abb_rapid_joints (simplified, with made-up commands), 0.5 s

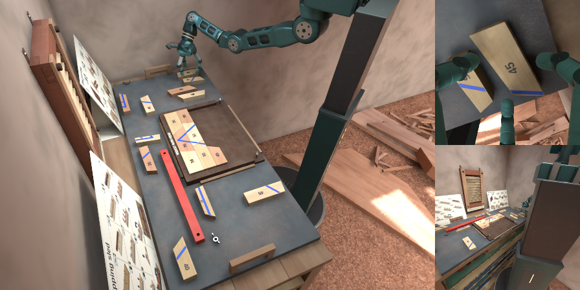R joints 2 58 46 41 -102 98, 649 48 74, 0 0 -100, -1 -100 0, 77, tips 0 -47 153, 41 23 153, -40 23 153. Torso joints 665. Base. Camera -235 1043 872, 40 -57 -72, -82 -58 1
MoveAbsJ [2.4,57.6,46.3,41.1,-102.1,97.7], v10, fine, tool0;
g_MoveTo 76.6;
Set_thumb [0.0,-46.5,152.6];
Set_index [40.6,23.4,152.7];
Set_middle [-40.1,23.2,152.9];
Set_torso [664.6];
Set_base [0.0,0.0,0.0];

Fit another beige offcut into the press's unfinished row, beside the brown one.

MoveAbsJ [2.3,57.0,42.4,40.6,-98.6,94.7], v50, fine, tool0;
g_MoveTo 76.9;
Set_thumb [0.0,-46.2,152.6];
Set_index [40.1,23.4,152.7];
Set_middle [-40.3,23.1,152.9];
